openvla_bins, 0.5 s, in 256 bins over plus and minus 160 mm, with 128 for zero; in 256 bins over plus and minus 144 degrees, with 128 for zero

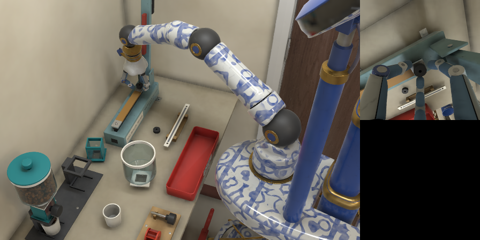R -159 -139 1741, 6 61 79, 97 -22 10, 36, tips 0 -26 146, 23 13 147, -22 13 146. Base. Camera 2022, -1 -71 -71

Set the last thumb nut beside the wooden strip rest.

129 128 128 128 128 128 44 128 134 128 124 125 128 132 126 128 128 128 128
